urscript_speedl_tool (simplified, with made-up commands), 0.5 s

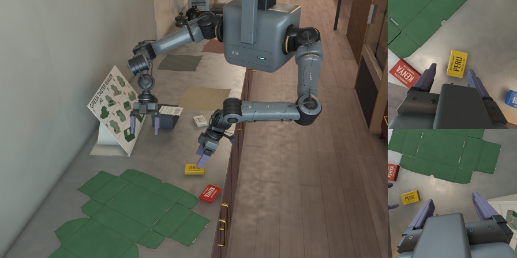R -244 900 1362, -7 87 -49, -99 0 15, 94. L -13 984 1271, -44 90 -1, 0 1 100, 76. Base. Camera 1063, -2 55 84, 100 4 0

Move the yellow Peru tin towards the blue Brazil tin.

right: speedl(in_tool([0.000, 0.000, 0.000, 0.00, 0.00, 0.00]), a=5)
right: rq_move(0)
left: speedl(in_tool([0.005, 0.028, 0.050, -0.05, -0.01, 0.07]), a=5)
left: rq_move(49)
set_base([0.000, 0.000, 0.000])
